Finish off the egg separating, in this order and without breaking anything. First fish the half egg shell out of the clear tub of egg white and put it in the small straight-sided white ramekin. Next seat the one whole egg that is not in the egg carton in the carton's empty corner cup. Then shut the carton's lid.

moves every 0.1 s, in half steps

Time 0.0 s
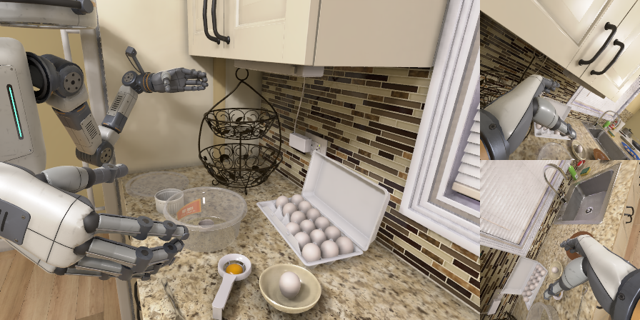C520 R476539322557528577569534436096t515488623i521606624m504606625r487607622l472604602e387569309 L461522474555515418419530450096t515512623i521394624m504394625r487393622l472396602e392574463

hold
Lm500502500
Li498500500m500519499r500511501l500502501
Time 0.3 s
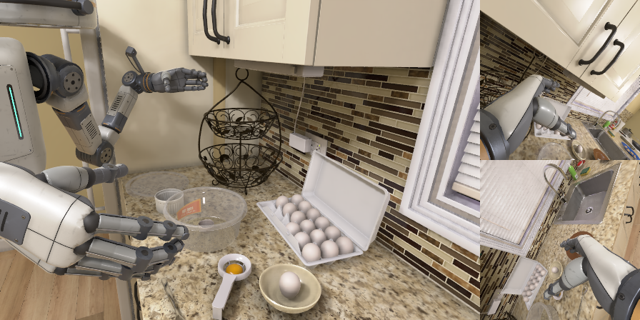C520 R476539322557528577569534436096t515488623i521606624m504606625r487607622l472604602e387569309 L461522474556515418419530450096t515512623i521394624m504395625r487393622l472396602e392574463

Li496500500m500544485r500542494l502524507
Li495500500m502556462r502564467l506554496
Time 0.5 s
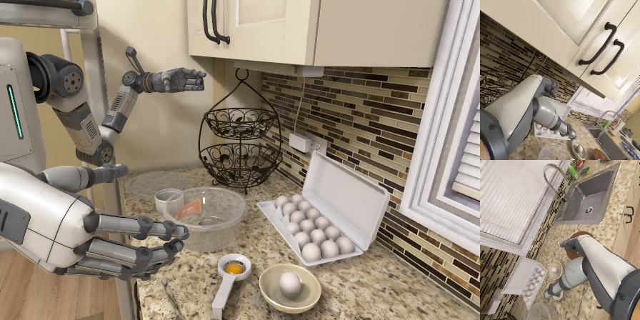C520 R476539322557528577569534436096t515488623i521606624m504606625r487607622l472604602e387569309 L461521474556515418419530450087t515512623i518395624m504426618r487421621l473409608e392574463

Lm502543456r503552448l507562468
Li498500500m502519468r502525453l504539454
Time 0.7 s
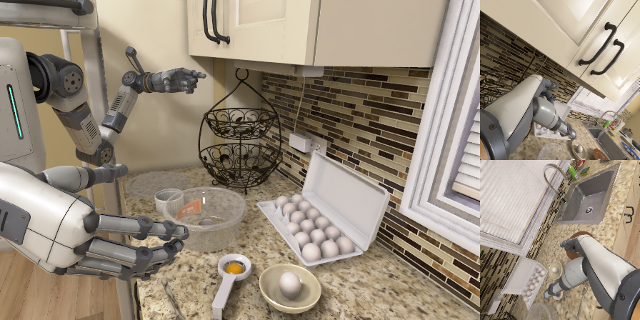C520 R476539322557528577569534436096t515488623i521606624m504606625r487607622l472604602e387569309 L461521474556515418419530450072t515512623i516396624m506455586r490459582l478458588e392574463

Lr501504475l502513462
Lm500501494l500499483
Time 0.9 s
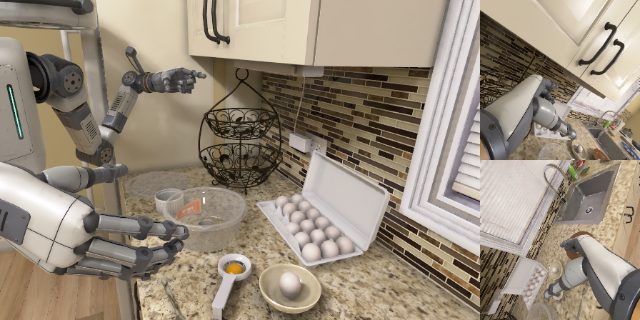C520 R476539322557528577569534436096t515488623i521606624m504606625r487607622l472604602e387569309 L461522474556515418419530450072t515512623i516395624m506456579r490460568l478461563e392574463

Lt500499500i499501500m500500495r500500497l501500495
L502504494504502499500t500489501i499511501l501500498
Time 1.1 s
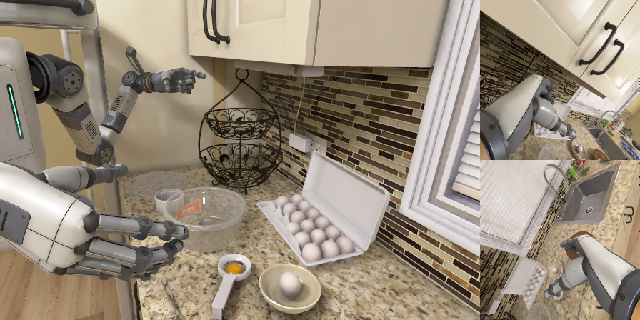C520 R475539322557528577569534436096t515488623i521606624m504606625r487607622l472604602e387569309 L461522474555515418419530450070t515511623i515396624m506457576r490460567l479461561e392574463

L504508487513504500500t500488501
L510514476522508499500t500485501i500515501l500500499
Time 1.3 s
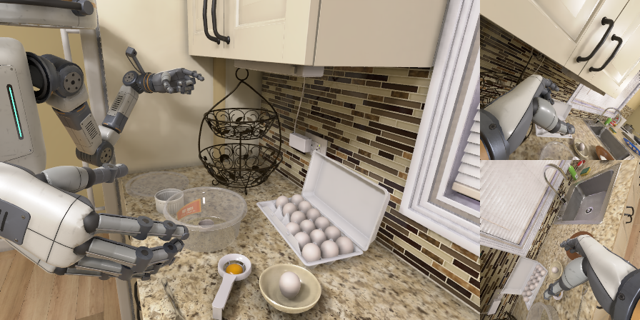C520 R475539322557528577569534436096t515488623i521606624m504606625r487607622l472604602e387569309 L461523472554520418418533454056t515502624i515405625m506456574r490460566l479461560e392574463

L515522467532512498500t500487500i500513500
L518530460539516498500t500497500i501503500
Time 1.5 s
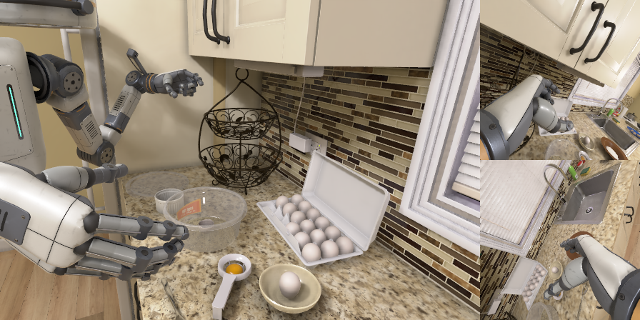C520 R476539322557528577569534436096t515488623i521606624m504606625r487607622l472604602e387569309 L463526468550530419416539463044t515494624i515414625m506456574r490460566l479461560e393573463

L518534453543518498500t500485500i501514500m500500498r500499498l500500498
L519540449547520497500t500495500i500504500m501500500r500499500l501500500
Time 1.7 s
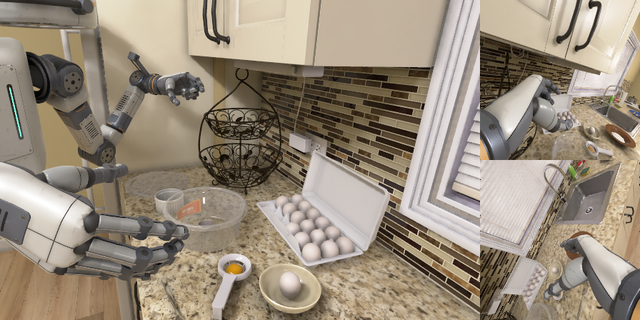C520 R476539322557528577569534436096t515488623i521606624m504606625r487607622l472604602e387569309 L465531463544543422414545476037t515489625i516418626m506456573r490460565l478461559e393573464

L519544451547522497500t501482499i501518499m500500499r500500499l500500499
L519546451546522495500t500501500i500499500m500500501r500500501l500500501
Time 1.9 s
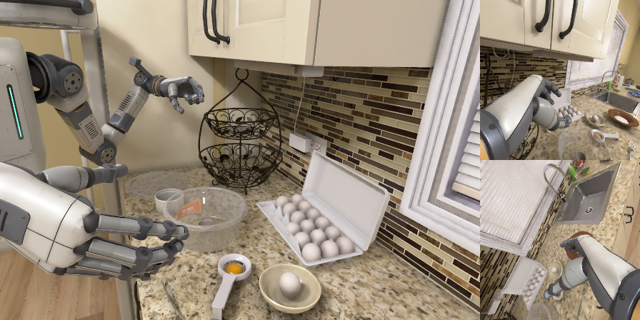C520 R476539322557528577569534436096t515488623i521606624m504606625r487607622l472604602e387569309 L467536458539556427413549492027t516482624i516425625m506456574r490460565l479461559e394573464

L518548453544522494500i500496500
L518550453544522494500
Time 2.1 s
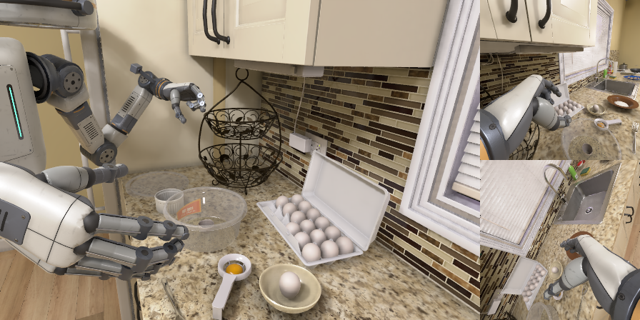C520 R476539322557528577569534436096t515488623i521606624m504606625r487607622l472604602e387569309 L469542453534567434415551508033t515486625i516420625m506456574r490460566l478461560e394573464

L516552453544522494500
L516554453544524494500
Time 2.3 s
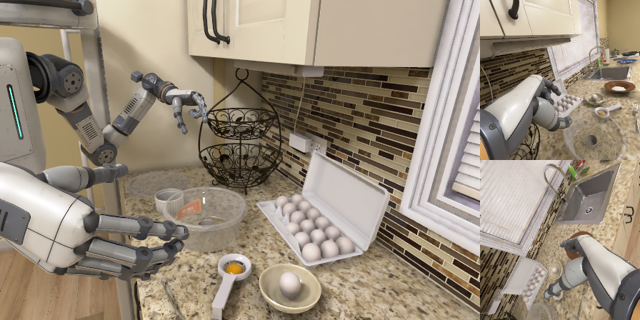C520 R476539322557528577569534436096t515488623i521606624m504606625r487607622l472604602e387569309 L470548448531577444417551524035t515488625i515418625m506456574r490460566l478461560e395573464

L513556454542526493500
L513556456543526491500
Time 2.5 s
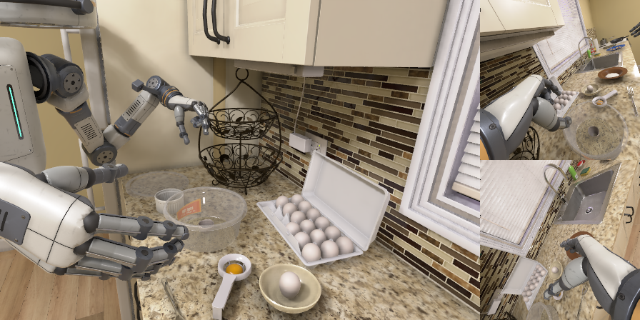C520 R476539322557528577569534436096t515488623i521606624m504606625r487607622l472604602e387569309 L472555443527584454422548540036t515488625i515418625m506456574r490460566l478461560e395572465

L511558455542526489500
L509560455542526489500
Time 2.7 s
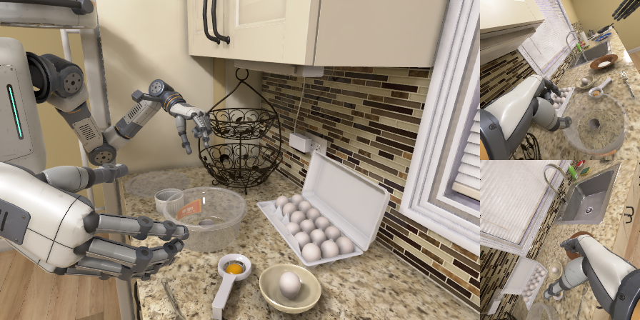C520 R476539322557528577569534436096t515488623i521606624m504606625r487607622l472604602e387569309 L473562439527590465429543555036t515488625i515418625m506456574r490460566l478461560e395572465

L509562455540528488500
L507562456540528488500
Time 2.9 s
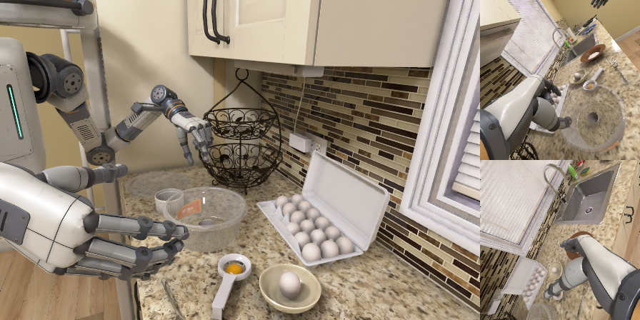C520 R475539322557528577569534436096t515488623i521606624m504606625r487607622l472604602e387569309 L474569434528593476437536569036t515488625i515418625m506456574r490460566l478461560e394572465

L507562456539528486500
L505558460535528484500
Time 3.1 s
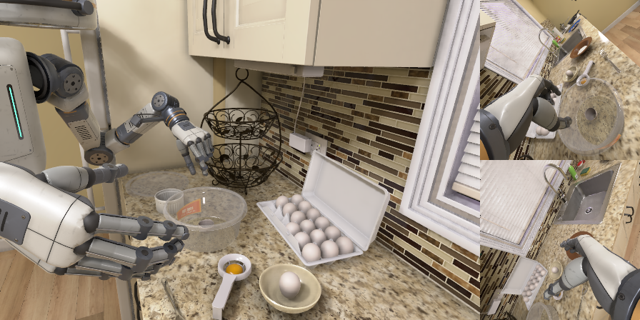C520 R476539322557528577569534436096t515488623i521606624m504606625r487607622l472604602e387569309 L475576430531594487447529580036t515488625i515418625m506456574r490460566l478461560e394572465

L502556463532528486500
L501546471525522489500
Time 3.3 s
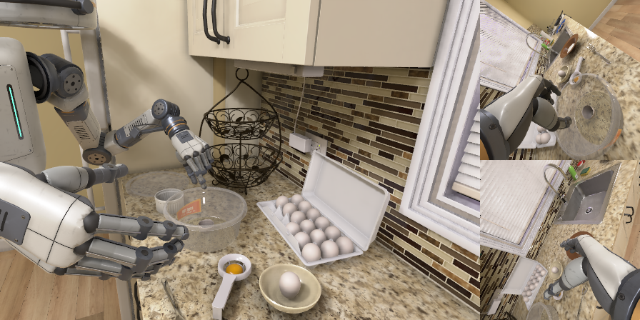C520 R476539322557528577569534436096t515488623i521606624m504606625r487607622l472604602e387569309 L475582427535594494457521588036t515488625i515418625m506456574r490460566l478461560e394572465

L501532479518514491500
L499518489510508495500
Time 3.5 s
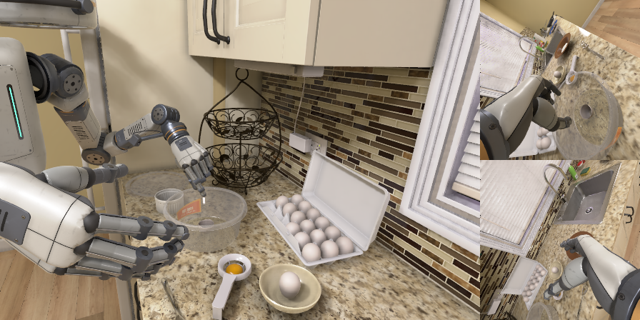C520 R476539322557528577569534436096t515488623i521606624m504606625r487607622l472604602e387569309 L475584425537593498461517590036t515488625i515418625m506456574r490460566l478461560e394572465

L499508496
L501502498500502500500
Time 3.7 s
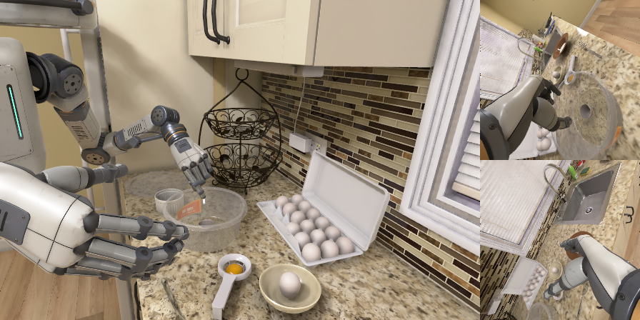C520 R475539322557528577569534436096t515488623i521606624m504606625r487607622l472604602e387569309 L475585425537593499462517591036t515488625i515418625m506456574r490460566l478461560e394572465

hold
L500500500500500500500
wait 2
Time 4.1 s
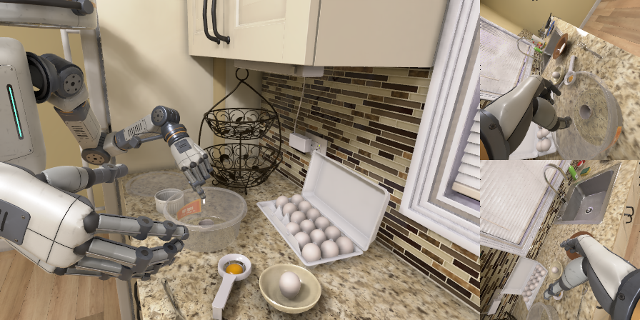C520 R475539322557528577569534436096t515488623i521606624m504606625r487607622l472604602e387569309 L475585424537593498462517591036t515488625i515418625m506456574r490460566l478461560e394572465

L504510499502500501500e503506492
L509528499505498504500
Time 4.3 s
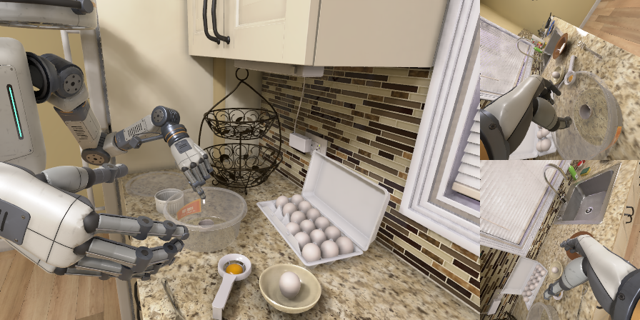C520 R475539322557528577569534436096t515488623i521606624m504606625r487607622l472604602e387569309 L475586424537593499462516591036t515488625i515418625m506456574r490460566l478461560e394573465

L516550497507498504500
L520568496511498506500
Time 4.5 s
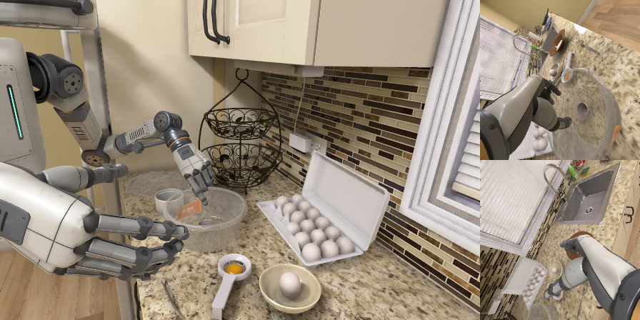C520 R475539322557528577569534436096t515488623i521606624m504606625r487607622l472604602e387569309 L477591424535593502461513591036t515488625i515418625m506456574r490460566l478461560e395573464

L520576496511498506500
L516572495509498505500
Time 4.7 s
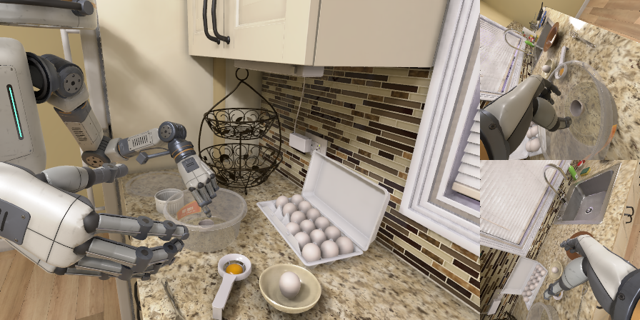C520 R476539322557528577569534436096t515488623i521606624m504606625r487607622l472604602e387569309 L479600424533594506460508591036t515488625i515418625m506456574r490460566l478461560e396574462

L510560497505500504500
L504546499
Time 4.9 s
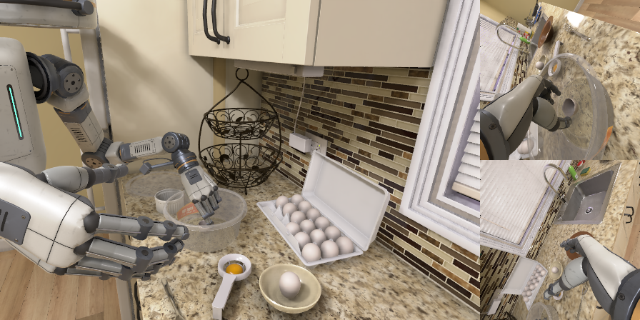C520 R476539322557528577569534436096t515488623i521606624m504606625r487607622l472604602e387569309 L480606424531595508460505591036t515488625i515418625m506456574r490460566l478461560e396575461

L502528501e494506487
L500512500
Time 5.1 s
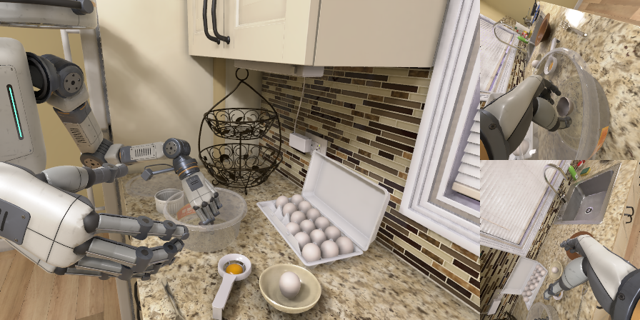C520 R476539322557528577569534436096t515488623i521606624m504606625r487607622l472604602e387569309 L481610424531595508460505592036t515488625i515418625m506456574r490460566l478461560e396575460

hold
hold
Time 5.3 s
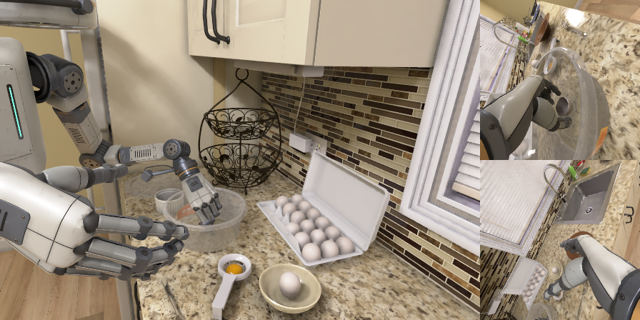C520 R476539322557528577569534436096t515488623i521606624m504606625r487607622l472604602e387569309 L481610424532595508460505592036t515488625i515418625m506456574r490460566l478461560e395576459

Lt500498500i500501500
Lt500494500i500505500
hold
